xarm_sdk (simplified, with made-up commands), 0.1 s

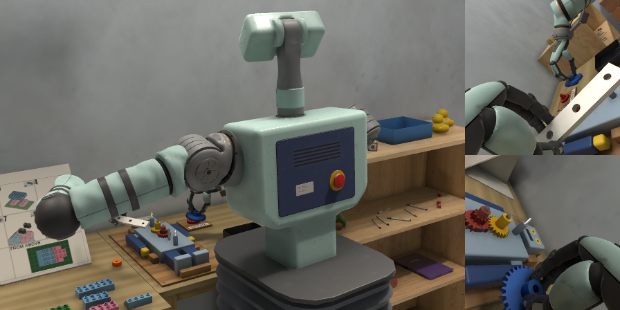R 488 -17 94, 20 12 -97, 80 55 24, 11, tips 13 27 104, 19 52 105, 6 50 105. L 417 271 162, 19 -37 -91, -41 81 -42, 17, tips 13 -25 104, 20 -54 105, 6 -54 105. Base. Camera -1023 862 754, 80 -54 -27, -56 -83 -2
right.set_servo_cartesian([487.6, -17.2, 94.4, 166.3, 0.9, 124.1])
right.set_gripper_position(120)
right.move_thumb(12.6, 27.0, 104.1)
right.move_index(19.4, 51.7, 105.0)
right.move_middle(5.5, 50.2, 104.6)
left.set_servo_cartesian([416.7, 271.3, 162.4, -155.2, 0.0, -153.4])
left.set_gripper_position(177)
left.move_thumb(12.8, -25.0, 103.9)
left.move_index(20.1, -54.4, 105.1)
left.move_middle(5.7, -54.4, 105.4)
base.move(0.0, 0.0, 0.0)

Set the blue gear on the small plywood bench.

right.set_servo_cartesian([497.0, -38.8, 67.5, 174.3, 0.2, 122.4])
right.set_gripper_position(0)
right.move_thumb(14.5, 45.0, 97.4)
right.move_index(17.8, 40.7, 101.1)
right.move_middle(4.7, 41.9, 100.6)
left.set_servo_cartesian([416.7, 271.5, 162.4, -155.2, 0.0, -153.4])
left.set_gripper_position(22)
left.move_thumb(14.1, -42.8, 97.9)
left.move_index(18.9, -46.0, 102.8)
left.move_middle(5.1, -44.9, 101.8)
base.move(0.2, 0.0, 0.0)
